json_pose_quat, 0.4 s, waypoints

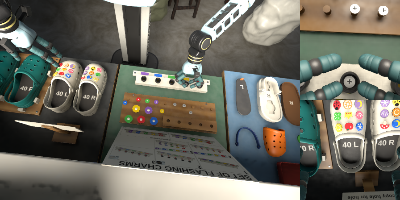R 465 -210 240, 0 0 -100, 0 100 0, 112, tips 19 -66 131, 19 66 131, -19 66 131, -19 -66 131. L 380 358 40, 49 4 -87, 9 -100 0, 16, tips 19 16 109, 19 -16 109, -19 -16 109, -19 17 109. Base. Camera 735 189 710, -36 0 -93, -15 99 6
{"right": {"position": [0.465, -0.210, 0.240], "rotation": [0.001, 0.000, -1.000, 0.000], "gripper": 0.112, "thumb": [0.019, -0.066, 0.131], "index": [0.019, 0.066, 0.131], "middle": [-0.019, 0.066, 0.131], "ring": [-0.019, -0.066, 0.131]}, "left": {"position": [0.380, 0.358, 0.040], "rotation": [0.011, -0.965, -0.042, -0.257], "gripper": 0.016, "thumb": [0.019, 0.016, 0.109], "index": [0.019, -0.016, 0.109], "middle": [-0.019, -0.016, 0.109], "ring": [-0.019, 0.017, 0.109]}, "base": [0.000, 0.000, 0.000]}

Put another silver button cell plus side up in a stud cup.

{"right": {"position": [0.466, -0.210, 0.239]}, "left": {"position": [0.508, 0.394, 0.043], "rotation": [0.009, -0.966, -0.026, -0.257], "thumb": [0.019, 0.016, 0.110]}}
